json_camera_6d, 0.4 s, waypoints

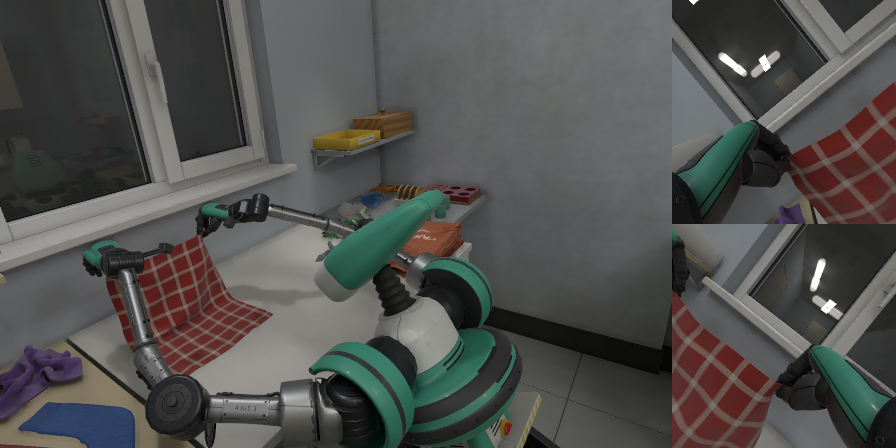R -403 29 1233, -53 69 50, -77 -63 6, 0, tips 13 44 124, 21 50 126, 5 52 126, -13 47 122, -28 49 110. L -567 118 1038, -38 60 70, 58 75 -32, 0, tips 15 -51 120, 21 -57 126, 4 -51 124, -13 -49 122, -27 -51 110. Base. Camera 1442, -9 -93 -35
{"right": {"position": [-0.403, 0.029, 1.233], "rotation": [-0.353, 0.356, -0.865, -0.774, -0.631, 0.056], "gripper": 0.000, "thumb": [0.013, 0.044, 0.124], "index": [0.021, 0.050, 0.126], "middle": [0.005, 0.052, 0.126], "ring": [-0.013, 0.047, 0.122], "little": [-0.028, 0.049, 0.110]}, "left": {"position": [-0.567, 0.118, 1.038], "rotation": [0.718, -0.286, 0.634, 0.581, 0.748, -0.321], "gripper": 0.000, "thumb": [0.015, -0.051, 0.120], "index": [0.021, -0.057, 0.126], "middle": [0.004, -0.051, 0.124], "ring": [-0.013, -0.049, 0.122], "little": [-0.027, -0.051, 0.110]}, "base": [0.000, 0.000, 0.000]}

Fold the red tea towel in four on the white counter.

{"right": {"position": [-0.374, 0.063, 1.227], "rotation": [-0.379, 0.354, -0.855, -0.796, -0.596, 0.106], "gripper": 0.000, "thumb": [0.019, 0.074, 0.109], "index": [0.019, 0.033, 0.118], "middle": [0.005, 0.042, 0.121], "ring": [-0.013, 0.047, 0.122], "little": [-0.027, 0.049, 0.110]}, "left": {"position": [-0.535, 0.152, 1.030], "rotation": [0.718, -0.287, 0.634, 0.606, 0.706, -0.367], "gripper": 0.000, "thumb": [0.019, -0.067, 0.112], "index": [0.020, -0.038, 0.118], "middle": [0.005, -0.047, 0.122], "ring": [-0.013, -0.049, 0.122], "little": [-0.027, -0.051, 0.110]}, "base": [0.000, 0.000, 0.000]}
